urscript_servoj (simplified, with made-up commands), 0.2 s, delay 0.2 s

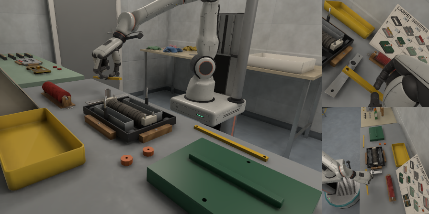R joints 37 -6 124 26 42 -72, 504 -211 894, 1 1 -100, 100 -3 1, 0, tips 24 51 154, 26 81 156, 10 64 89, -14 61 80, -31 59 72. Torso joints 362. Camera 1016 686 1145, -65 -67 -35, -73 68 4
servoj([0.6463, -0.1067, 2.1567, 0.4621, 0.7405, -1.2542])
rq_move(255)
set_thumb([0.024, 0.051, 0.154])
set_index([0.026, 0.081, 0.156])
set_middle([0.010, 0.064, 0.089])
set_ring([-0.014, 0.061, 0.080])
set_little([-0.031, 0.059, 0.072])
set_torso([0.362])

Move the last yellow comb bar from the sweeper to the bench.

servoj([0.7595, 0.0149, 2.1843, 0.6511, 0.6788, -1.5298])
set_thumb([0.026, 0.061, 0.150])
set_index([0.027, 0.072, 0.152])
set_ring([-0.015, 0.060, 0.080])
